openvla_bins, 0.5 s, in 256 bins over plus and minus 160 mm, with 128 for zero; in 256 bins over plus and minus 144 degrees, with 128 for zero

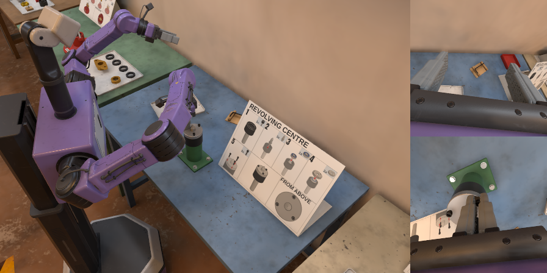R -76 -43 1316, 1 70 71, -44 -63 63, 8. L -129 -413 1439, 92 24 31, 19 40 -90, 94. Base. Camera 1883, -1 -70 -71

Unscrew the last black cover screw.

128 127 127 128 126 126 0 128 128 128 128 128 128 255 128 128 128
